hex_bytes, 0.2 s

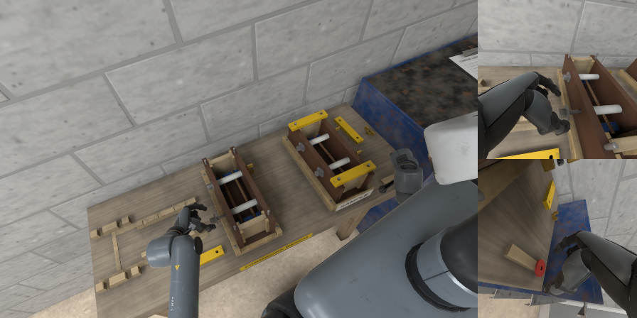R 536 883 539, 62 77 15, -11 -11 99, 45, tips 17 4 124, 27 87 125, 6 44 75, -13 40 67. L -187 809 332, 59 76 27, 54 -13 -83, 36, tips 17 -10 123, 27 -82 125, 6 -44 75, -13 -40 67. Base. Camera 931, -8 82 57, 100 10 0

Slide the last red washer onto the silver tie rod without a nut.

8087FA82F8027F78018918008008008008008008008008008008008008008008008008008009F2800800800800800800800800800800800800800800800
